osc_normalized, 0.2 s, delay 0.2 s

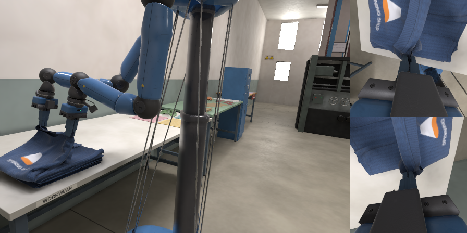R 583 -74 986, 12 11 -99, 56 82 15, 2. L 418 55 983, 20 1 -98, -55 -83 -12, 7. Base. Camera 95 977 1266, -12 -97 -20, -99 11 7

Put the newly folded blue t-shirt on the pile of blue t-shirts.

[-0.059, -0.091, -0.091, 0.031, -0.012, 0.000, 0.95, -0.056, -0.085, -0.084, 0.047, 0.012, -0.004, 0.84, 0.000, 0.000, 0.000]
